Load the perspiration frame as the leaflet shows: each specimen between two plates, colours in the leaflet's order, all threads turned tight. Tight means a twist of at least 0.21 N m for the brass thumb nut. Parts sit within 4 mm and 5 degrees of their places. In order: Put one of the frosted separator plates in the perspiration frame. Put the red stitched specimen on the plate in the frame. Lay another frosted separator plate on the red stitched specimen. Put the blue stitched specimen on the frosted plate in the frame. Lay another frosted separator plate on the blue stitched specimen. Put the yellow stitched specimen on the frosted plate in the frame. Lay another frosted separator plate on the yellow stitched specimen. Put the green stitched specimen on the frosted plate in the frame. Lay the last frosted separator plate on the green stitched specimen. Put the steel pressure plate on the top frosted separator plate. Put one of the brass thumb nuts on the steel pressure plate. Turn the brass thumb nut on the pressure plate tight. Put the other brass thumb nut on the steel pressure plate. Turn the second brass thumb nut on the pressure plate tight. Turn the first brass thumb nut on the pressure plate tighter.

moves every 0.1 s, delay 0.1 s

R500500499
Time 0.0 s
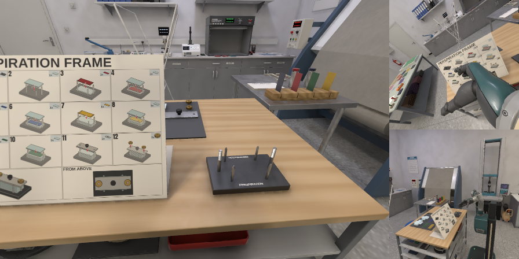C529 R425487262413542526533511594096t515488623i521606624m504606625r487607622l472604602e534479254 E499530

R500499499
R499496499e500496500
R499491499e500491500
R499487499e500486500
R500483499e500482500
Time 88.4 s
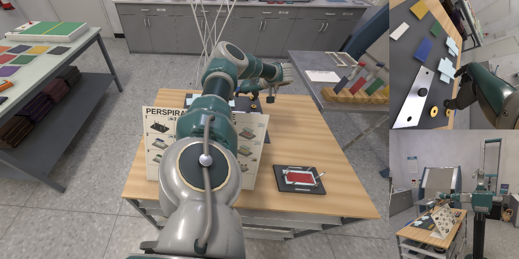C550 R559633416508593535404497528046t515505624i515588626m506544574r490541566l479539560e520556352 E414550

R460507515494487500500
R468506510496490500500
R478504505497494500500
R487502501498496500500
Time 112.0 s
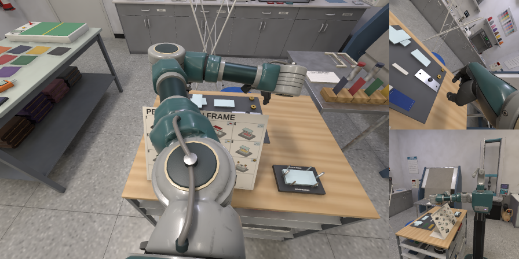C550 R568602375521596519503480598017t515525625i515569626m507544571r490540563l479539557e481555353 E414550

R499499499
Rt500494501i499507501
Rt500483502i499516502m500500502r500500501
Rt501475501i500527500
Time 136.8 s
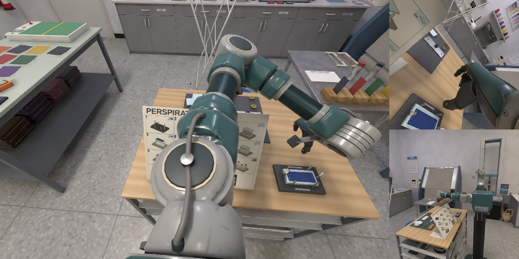C550 R590612338526595515499485599050t515503625i515591625m507544574r490540566l478539560e519552353 E414550

R474475541507497496500t500521499i501479499m500500497r500500497l501501498
R474478542506497499500t500501500i500501500m499500500r499500500l501500500
R474482544505497501500r500500501
R474486545505497503500i499512500m500500502l500500501
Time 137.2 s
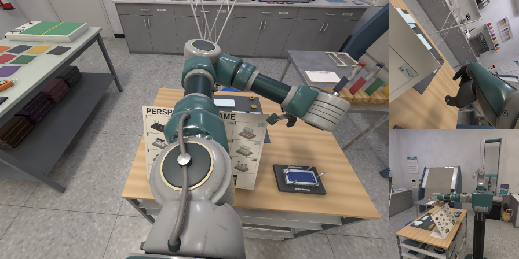C550 R581604354528593523495478597035t515513625i515581626m506544573r490540565l479539559e504554355 E414550

R473490546504498505500
R473496547503499507500
R474503547501500508500
R475508546499500508500e476507495
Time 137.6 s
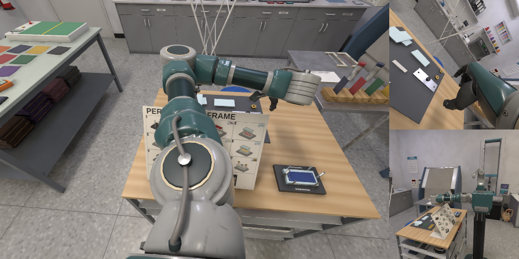C550 R570601374520594527495473596047t516505624i515589625m506544574r490540566l479539560e489557354 E414550

R475514546498501507500
R476518545497502506500
R476523543496502506500
R477525542494502505500
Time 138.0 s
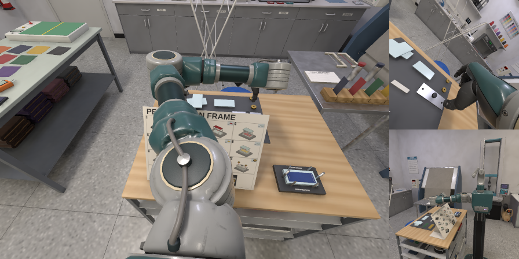C550 R559610396509597522500478598047t516505624i515589625m506544574r490540566l479539560e478560351 E414550

R478528541494503505500
R479529541494503504500
R479532539493503504500
R481533537492503503500e509504502
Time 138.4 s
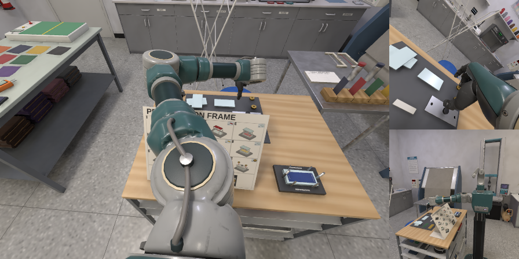C550 R550620411504599513504487599047t516505624i515589625m506544574r490540566l479539560e477559351 E414550

R482535535493503502500e515504504
R485533530494503502500
R488528522495503501500
R493520513497502500500
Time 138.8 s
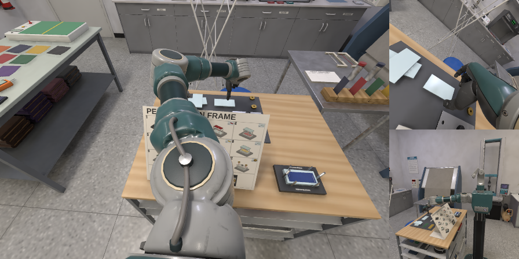C550 R543634425500600502508498600047t516505624i515589625m506544574r490540566l479539560e482559352 E414550

R497511505
R500505500
hold
hold
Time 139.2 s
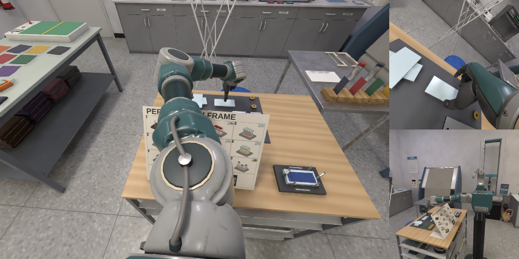C550 R541639427500600501509499600047t516505624i515589625m506544574r490540566l479539560e485559353 E414550

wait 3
R500499498
hold
R500499498
hold
hold
R496511498
R493522498
R493527498
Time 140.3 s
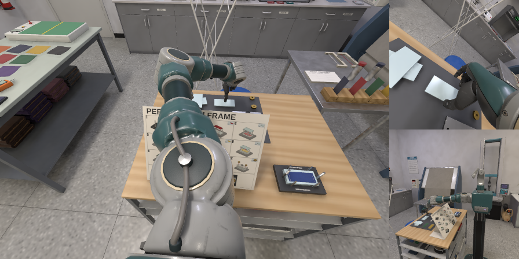C550 R541641427500600501510499600047t516505624i515589625m506544574r490540566l479539560e486559353 E414550

R495525498
R497519498
R499512498
R500505498
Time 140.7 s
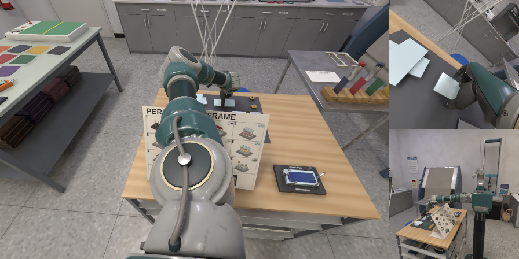C550 R539652427500600501509499600047t516505624i515589625m506544574r490540566l479539560e490559353 E414550

hold
hold
Rt499503500i500497500
Rt499509500i500491500
Rt499512500i500487500
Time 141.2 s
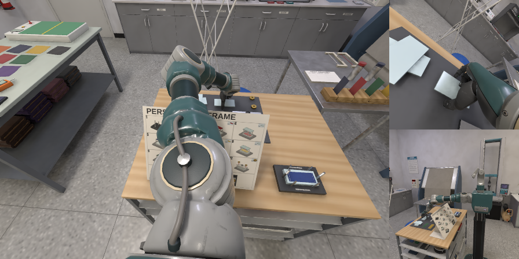C550 R539653427500600501509499600046t515505624i515589625m506544574r490540566l479539560e492559354 E414550

Rt500501500i500498500
Rt501507500i501493500m500500499r500500499l500500499
Rt502516498i502484498m500500497r500500497l500500497
Rt502525496i503476496
Ri502477496m500500497r500500497l501500497
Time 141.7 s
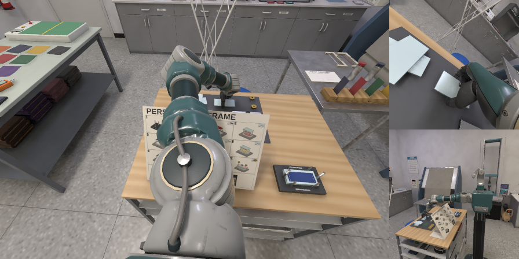C550 R539653427500600501509499600035t515512624i515581625m506544573r490540565l479539559e492559354 E414550

Rt501526495i502474495m500500497r500500497l501501498
Rm500500497l501501498
Rm500500497r500500497l500500498
R499498498m500500497l500500498
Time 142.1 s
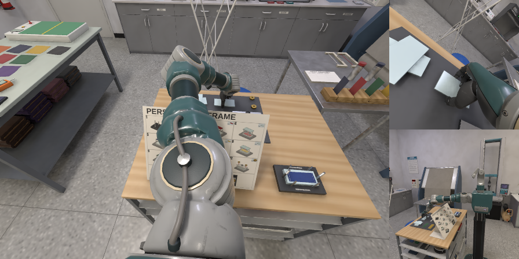C550 R539653427500600501509499600034t515514624i515580625m506544568r491540561l479540555e492559354 E414550

R499492498m500500497r499500497l500500498
R499483497
R500472496m500500497r500501498l500501498
R501464493501500500500
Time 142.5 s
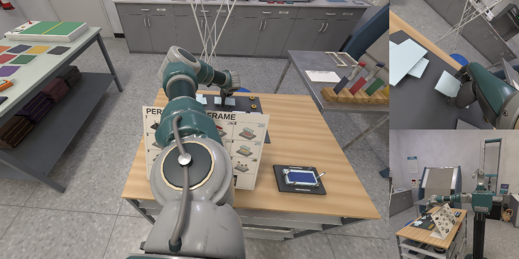C550 R539649427500600501509499600034t515514624i515580625m506544565r490540558l479540553e489559353 E414550

R507459485503500499500
R513458476505500497500t501525495m500501499r499501499l500501499
R518459470506500496500
R520461467507500496500
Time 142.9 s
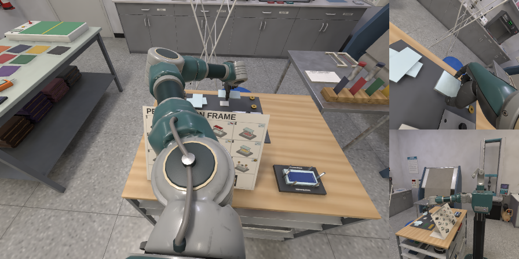C550 R544630419504600507510492599034t515514624i515580625m506545563r490542557l478542551e477558351 E414550

R521464465507500496500r500501499
R522466464507500495500e494502498
R523468462507500495500e498504499
R524469461506500495500
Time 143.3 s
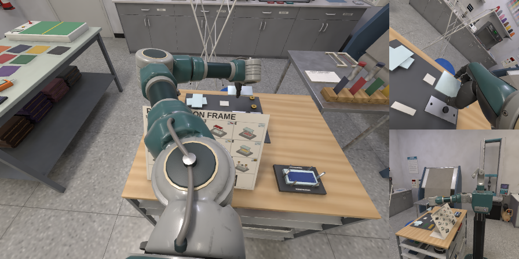C550 R553615405511598518509481598034t515514624i515580625m506545563r490542556l478542551e473558350 E414550

R524471460506500496500
R525474459505500496500
R526478457504500496500
R526481456504500496500
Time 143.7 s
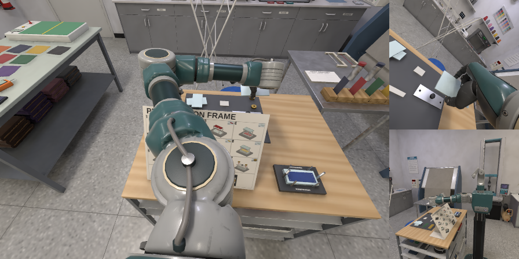C550 R564604389517595525507473596034t515514624i515580625m506545563r490542556l478542551e477558351 E414550

R526486455503500496500
R526491454501501497500
R526497453499501498500
R525503453498500499500
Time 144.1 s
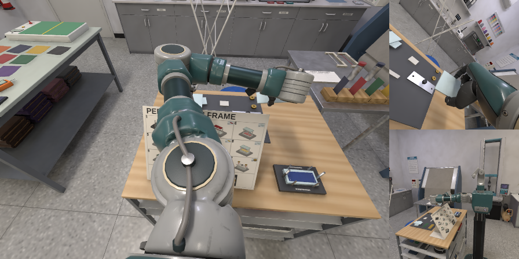C550 R573600372522593528507470595034t515514624i515580625m506545563r490542556l478542551e485556353 E414550

R524509453497500501500
R523514454496500502500
R522518454494500503500
R520521455493500504500
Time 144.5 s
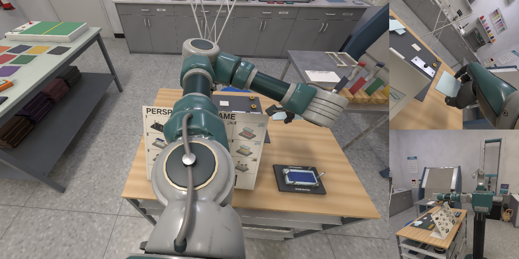C550 R584606351520595522507476597034t515514624i515580625m506545563r490542556l478542551e508553354 E414550

R519523457493500505500
R518525458493500506500
R517527458492500507500e546496487
R516528459492500507500e545498485
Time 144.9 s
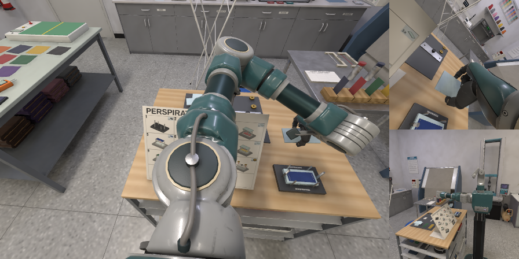C550 R591615335513598514508485598034t515514624i515580625m506545563r490542556l478542551e523552352 E414550

R515529461492500507500e541502483
R514529464493500507500e537505482
R510523472494500506500
R506518480495500504500
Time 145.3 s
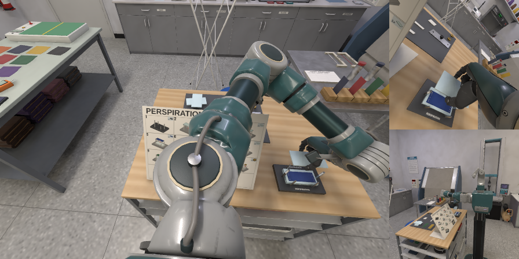C550 R596628319502600504509496599034t515514624i515580625m506545563r490542556l478542551e541553344 E414550

R503511489
R501506495
R500501498500500500500
R499500499
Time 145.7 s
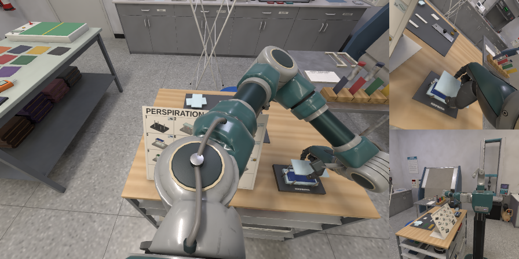C550 R598632316500600501509499600034t515514624i515580625m506545563r490542556l478542551e546554341 E414550

R499499499
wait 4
R498499500
hold
hold
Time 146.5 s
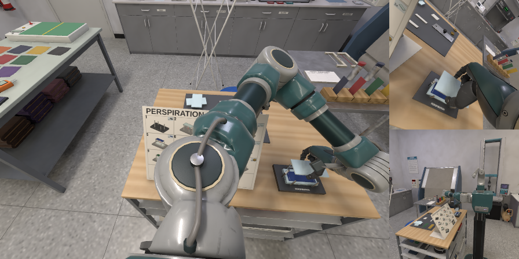C550 R598632316500600501509499600034t515514624i515580625m506545563r490542556l478542551e546554341 E414550

hold
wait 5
R500500499501500503500
R501501499501499507500
R502501498502499509500
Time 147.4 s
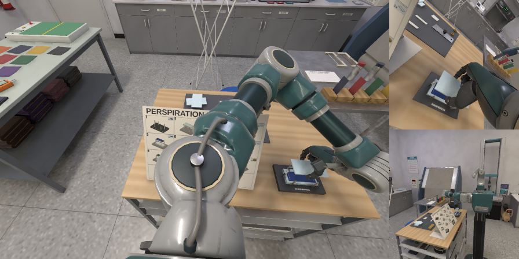C550 R598633316495600502508499600034t515514624i515580625m506545563r490542556l478542551e548554340 E414550

R502501498502500508500
R501504498502500506500
R500508499501500504500
R500511499
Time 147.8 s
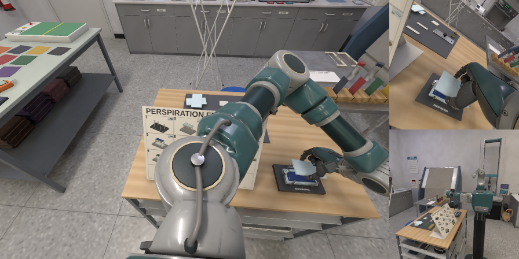C550 R598635316485599504508497600034t515514624i515580625m506545563r490542556l478542551e552555337 E414550

R499512499
R499513499500500500500
R499514499
R500512499
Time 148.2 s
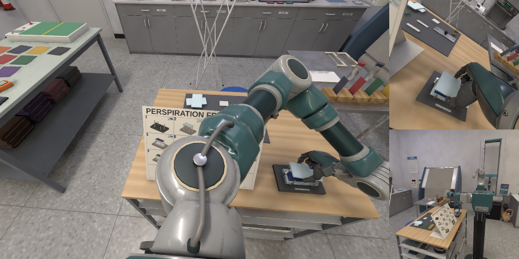C550 R598640316485599504509498600034t515514624i515580625m506545563r490542556l478542551e554558335 E414550

R500510499
R499509499
R499509499
R499509499
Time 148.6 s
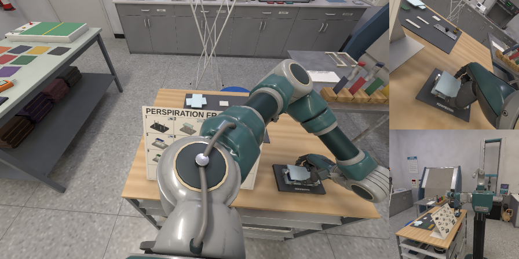C550 R598644316485599504508497600034t515514624i515580625m506545563r490542556l478542551e554559334 E414550

R499509499
R499509499
R499508499t500519497i502480497
R499505499t500506500i501493500
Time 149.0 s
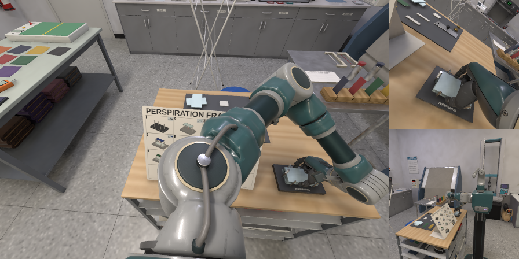C550 R598649316485599504508498600034t515513624i515580625m506545563r490542556l478542551e556561333 E414550

Rt500499500i500501500
Rt500499500i500501500
Rt500498500i500502500
Rt500498500i500502500
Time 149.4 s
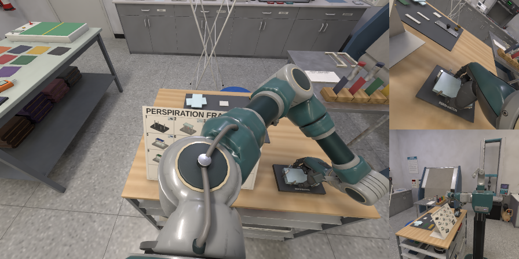C550 R599649316485599504508498600038t515511624i515583625m506545563r490542556l478542551e556561333 E414550

Rt500494500i500505500m500500502r500499501l500499501
Rt500496500m500499506r500497503l500500503
Ri500502500r500498506l500499503
Rm500500506l501498506
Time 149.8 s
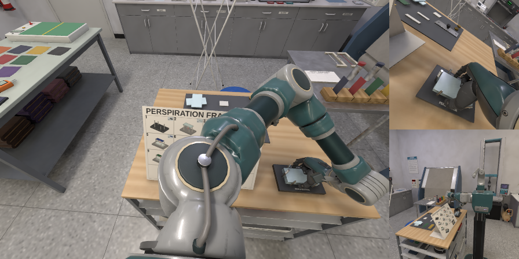C550 R598649315485599504509498600044t514507624i515587625m506544568r490540559l478541553e556561333 E414550

R499498499m500500506
R500488499r500500502l500500503
R501477499500500499500r500500502l500500502
R504469500499500494500t500501500r500500502
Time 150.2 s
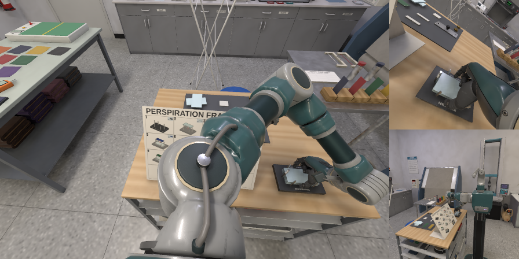C550 R599646315485599504508497600044t515507624i515587625m506544573r490540563l478540558e555561333 E414550

R507469500498500491500m500500501r500500502
R508473499498501490500r500500502l501500501
R507480498498501492500
R504489499499500495500
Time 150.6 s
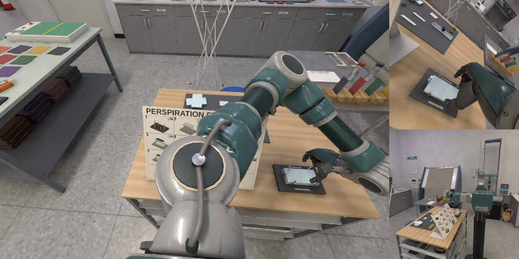C550 R603634315498600501509499600043t515507624i515587625m506544574r490540566l479539559e550555338 E414550

hold
R499499499
hold
Rt500502500i500498500
R498497502501496499500t500504500i500495500
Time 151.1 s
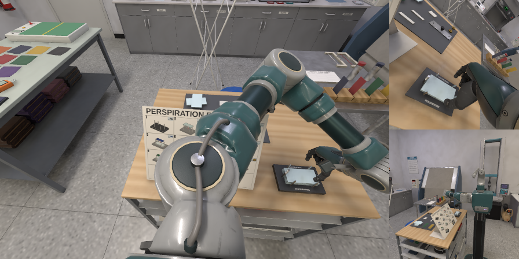C550 R603633315500600501509500600043t515507624i515587625m506544574r490540566l479539559e550555339 E414550

R498494505501492497500
R498493508502488495500t500504500i500495500
R497494510502485494500t500502500
R496495510502483494500t501512499i501487499m500500498r500501498l500500498
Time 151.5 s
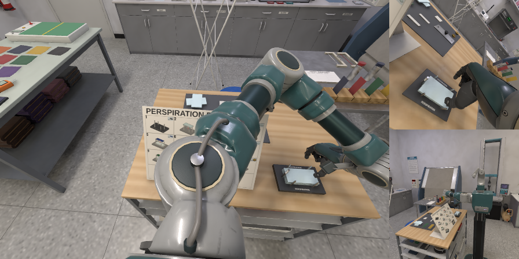C550 R603631318504600503496497600036t515511624i515581625m506544574r490540566l479539559e549554339 E414550

R496496511502483493500t500499500i500499500m499500500r500501500l500499500
R495497512501483493500t500499500i500502500r500500501
R495497513501483493500t500496500m500500501l500500501
R495497513501482493500
